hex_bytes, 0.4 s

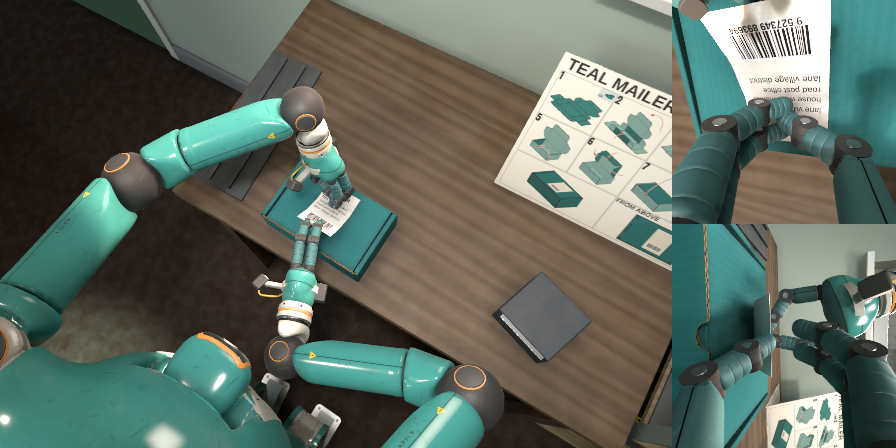R -119 916 284, 15 17 97, 7 -99 16, 14, tips 0 -16 145, 12 15 146, -12 15 146. L -81 955 363, 14 94 -30, -73 30 61, 0, tips 0 2 143, 12 -1 145, -12 -2 144. Base. Camera 1042, -8 95 31, 100 8 0

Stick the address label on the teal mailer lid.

85277064B9107FC7CCF1B80082A8028007CB8018007D68017F67EF7C8800800800FFF8008078008008027FC8007F67FE800800800
